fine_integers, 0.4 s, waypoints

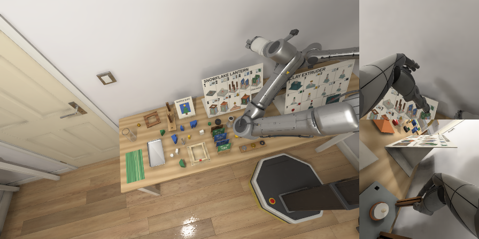R 726 -66 894, 42 0 -91, 11 99 5, 3, tips 17 38 134, 18 66 135, 7 48 68, -11 46 61. L 607 225 1258, 45 -52 -72, -82 -55 -11, 104, tips 9 10 133, 25 -112 135, 7 -113 135, -11 -113 131. Base. Camera -38 731 1853, 52 1 -86, -23 -96 -15
72623,-6603,89429,1653,27012,403,303,1650,3809,13407,1760,6621,13545,719,4843,6771,-1079,4619,6050,60688,22482,125824,23538,-13239,10201,10370,877,988,13310,2489,-11246,13484,650,-11255,13531,-1135,-11322,13129,0,0,0

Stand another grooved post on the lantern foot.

72625,-6609,89319,1653,27021,393,427,1650,3708,13408,1760,6721,13545,712,4776,6817,-1076,4544,6092,60699,22485,125822,23545,-13247,10194,10370,878,986,13311,2493,-11248,13484,651,-11251,13532,-1136,-11322,13129,1,0,-3
